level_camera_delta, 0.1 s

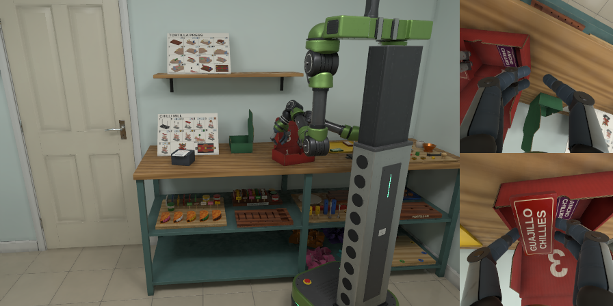R 473 546 1919, -20 86 48, -92 0 -38, 51, tips 0 -34 145, 12 35 146, -12 34 147. L 290 502 1821, -1 92 40, -94 13 -32, 20, tips 0 19 146, 12 -18 146, -12 -17 146. Base. Camera 1542, 0 30 95, 100 1 0

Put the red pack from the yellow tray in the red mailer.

R492503511492499495485t500509499i500493499m500492499 L500500500t500500500i500501500m500500501 B500500500
